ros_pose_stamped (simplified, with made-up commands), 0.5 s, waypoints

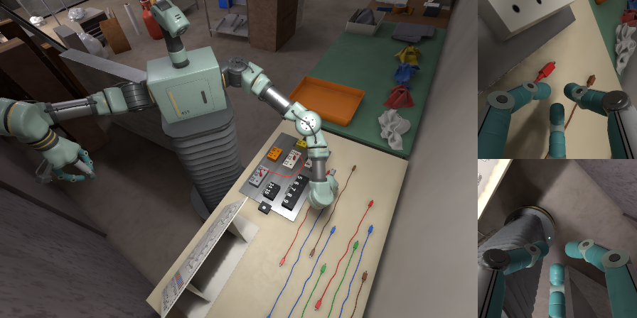R 365 -371 428, 0 0 -100, -65 -76 0, 23, tips 0 -20 147, 17 9 146, -17 9 146. L 443 516 44, -53 63 -57, -37 44 82, 19, tips 0 17 147, 15 -9 146, -15 -9 147. Base. Camera 857 47 947, -59 8 -80, 27 96 -10
right_pose: {position: {x: 0.3648, y: -0.3712, z: 0.4280}, orientation: {x: -0.939, y: 0.344, z: 0.002, w: 0.002}}
right_gripper: {position: 0.0226}
right_thumb: {thumb_x: 0.0000, thumb_y: -0.0197, thumb_z: 0.1468}
right_index: {index_x: 0.0166, index_y: 0.0095, index_z: 0.1464}
right_middle: {middle_x: -0.0165, middle_y: 0.0095, middle_z: 0.1464}
left_pose: {position: {x: 0.4428, y: 0.5161, z: 0.0437}, orientation: {x: 0.303, y: -0.832, z: -0.435, w: 0.159}}
left_gripper: {position: 0.0188}
left_thumb: {thumb_x: 0.0000, thumb_y: 0.0173, thumb_z: 0.1469}
left_index: {index_x: 0.0152, index_y: -0.0085, index_z: 0.1464}
left_middle: {middle_x: -0.0149, middle_y: -0.0090, middle_z: 0.1469}
base: {forward: 0.0000, left: 0.0000, turn_left: 0.000}

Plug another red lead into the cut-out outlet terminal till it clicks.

right_gripper: {position: 0.0230}
right_thumb: {thumb_x: 0.0000, thumb_y: -0.0198, thumb_z: 0.1468}
right_index: {index_x: 0.0168, index_y: 0.0097, index_z: 0.1465}
right_middle: {middle_x: -0.0168, middle_y: 0.0097, middle_z: 0.1466}
left_pose: {position: {x: 0.4223, y: 0.5251, z: 0.0410}, orientation: {x: 0.303, y: -0.833, z: -0.435, w: 0.159}}
left_gripper: {position: 0.0185}
left_index: {index_x: 0.0154, index_y: -0.0085, index_z: 0.1465}
left_middle: {middle_x: -0.0151, middle_y: -0.0092, middle_z: 0.1470}
base: {forward: 0.0000, left: 0.0001, turn_left: 0.000}
